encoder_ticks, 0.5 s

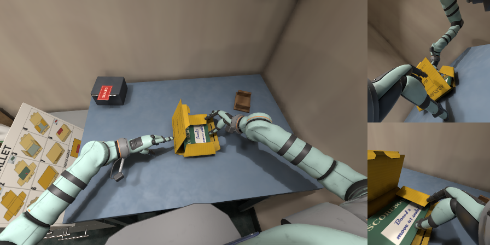R joints 3 49 -20 111 50 -42 64, 442 -247 819, 14 56 -82, 98 -18 5, 53, tips 13 10 107, 18 77 108, 4 76 105. L joints 27 25 -42 90 120 -47 -68, 396 -46 840, 6 -68 -73, -7 73 -68, 61, tips 13 11 103, 13 -88 104, 5 -37 62. Torso joints 273. Base. Head -17 50. Camera 113 -23 1390, 54 -19 -82, -29 -96 3
2082,2603,1826,3313,2615,1566,2781,53,13,10,107,18,77,108,4,76,105,2350,2333,1567,3073,3418,1518,1276,61,13,11,103,13,-88,104,5,-37,62,273,0,0,2048,1855,2619

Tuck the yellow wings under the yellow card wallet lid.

2111,2644,1843,3335,2669,1527,2809,71,13,-2,105,18,81,104,4,81,105,2385,2423,1439,3216,3132,1656,1562,61,13,10,104,13,-88,104,5,-36,62,273,0,0,2048,1856,2618
